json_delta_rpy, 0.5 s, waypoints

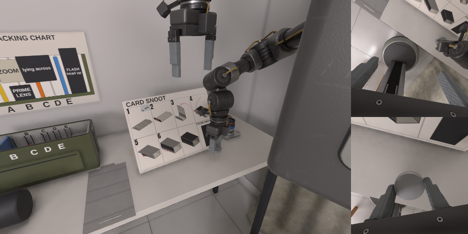R 408 -231 76, 1 0 -100, 15 -99 0, 52. L 385 -49 424, 0 0 -100, 0 -100 0, 110. Base. Camera 112 277 492, 65 -62 -43, -70 -72 -3

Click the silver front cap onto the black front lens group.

{"right": {"position": {"x": 27.2, "y": -165.6, "z": 47.8}, "rotation": {"roll": 0.0, "pitch": 0.2, "yaw": -0.1}, "grip": 0.38}, "left": {"position": {"x": -0.3, "y": -0.9, "z": 0.3}, "rotation": {"roll": 0.1, "pitch": 0.0, "yaw": 0.0}}, "base": {"forward": -0.1, "left": 0.0, "turn_left": 0.0}}
